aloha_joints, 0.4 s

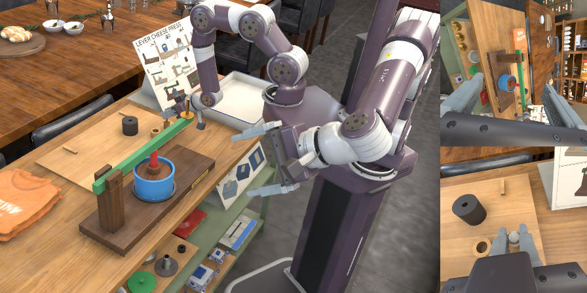R joints 57 48 36 111 1 -69 0, 285 -548 75, 42 -69 -60, -85 -52 0, 21. L joints 28 7 21 87 -122 -72 -40, 500 221 454, 44 -68 -59, 1 -65 76, 94. Torso joints 809. Base. Camera 914 716 947, -47 -67 -58, -85 52 9
[0.497, 0.131, 0.375, 1.513, -2.126, -1.252, -0.691, 1.00, 1.001, 0.843, 0.622, 1.939, 0.021, -1.196, 0.006, 0.22, 0.809, 0.000, 0.000, 0.000]

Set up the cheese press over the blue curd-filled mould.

[0.498, 0.131, 0.375, 1.513, -2.126, -1.253, -0.691, 1.00, 1.000, 0.793, 0.617, 1.979, 0.023, -1.178, 0.005, 0.11, 0.809, 0.000, 0.000, 0.000]
